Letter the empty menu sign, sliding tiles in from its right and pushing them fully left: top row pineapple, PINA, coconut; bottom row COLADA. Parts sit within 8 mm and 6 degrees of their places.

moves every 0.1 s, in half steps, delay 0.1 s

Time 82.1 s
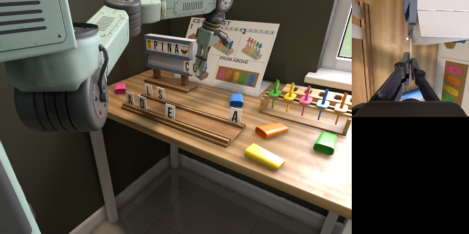C529 R522573494479597515557500582002e464519429

R491500507
R491500507
R491500507
R491500507
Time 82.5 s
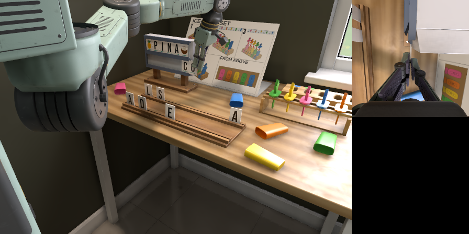C529 R520573495479597515557500582002e463519430

R491500507
R491500507
R491500507
R491500507
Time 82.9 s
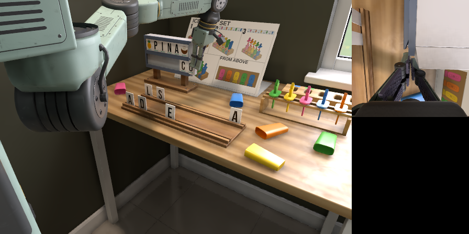C529 R518573497479597515557500582002e462519430

R491500507
R493500507
hold
R498500502
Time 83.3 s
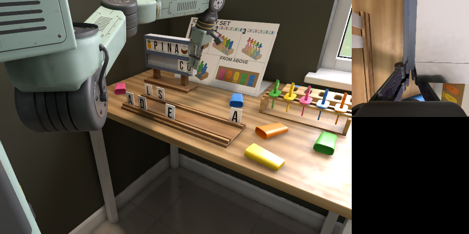C529 R517573498479597515557500582002e461520430

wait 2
R498500502500500500511
hold
R498500502
hold
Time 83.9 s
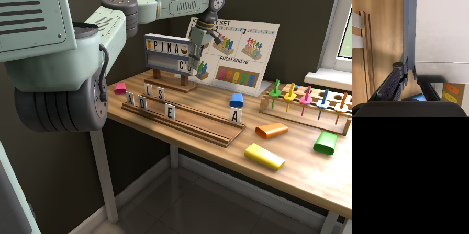C529 R517573498479597515558500582011e461520430

R502500500
R513500491
R526500480504502498500
R528500474513508491500
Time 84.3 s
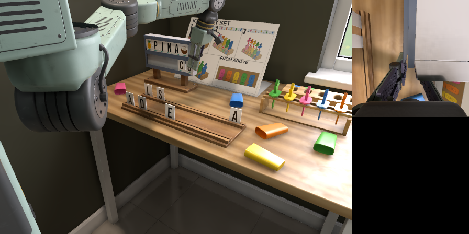C529 R517573498479597515557500582016e462519430

R516498473522516480500
R492498479536524471500
R473498486543528466500e340500477
R451500486543524466500e332514464
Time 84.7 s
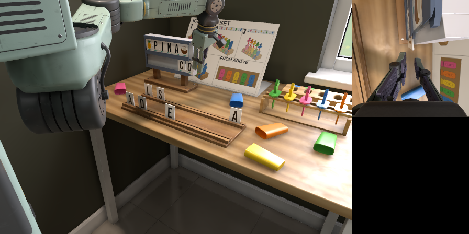C529 R521573492493594533565479573017e445517429

R424504480539516467500
R401510472522502476500
R387516465494488495500
R385518465469480515500
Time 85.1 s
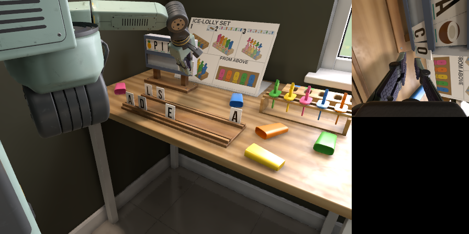C529 R506574488517581556564448556017e412520419

R391516465452480532500
R403514464449482540500
R417512467451484540500
R442514475462488531500
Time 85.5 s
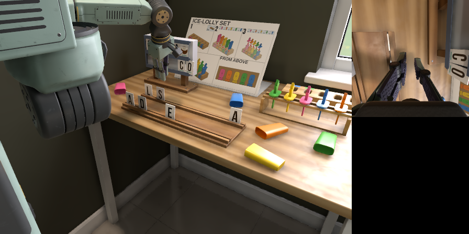C529 R483577480495594533562477575017e408514415

R469522487479494518500
R488524495
hold
R502502500498500502500
